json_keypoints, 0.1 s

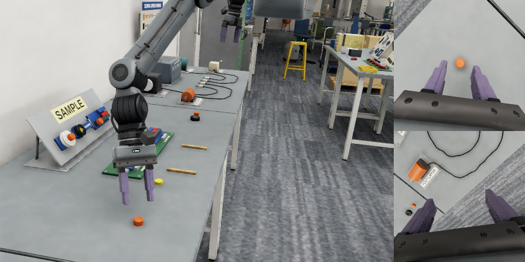R 339 -409 306, 8 3 -100, -38 -92 -6, 94. L 123 810 59, -30 30 -90, 71 71 0, 47. Base. Camera -288 1481 508, 36 -87 -33, -92 -40 6
{"right": {"points": [328.9, -413.2, 426.0, 360.2, -356.5, 310.0, 317.3, -461.9, 302.9]}, "left": {"points": [159.0, 774.1, 167.7, 146.0, 834.1, 59.3, 99.1, 786.9, 59.2]}, "base": [0.0, 0.0, 0.000]}

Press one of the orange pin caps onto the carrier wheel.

{"right": {"points": [328.8, -413.0, 426.0, 360.1, -356.3, 310.0, 317.2, -461.7, 302.9]}, "left": {"points": [158.5, 773.9, 167.2, 145.5, 834.1, 59.0, 98.5, 786.9, 58.9]}, "base": [0.0, 0.1, 0.000]}
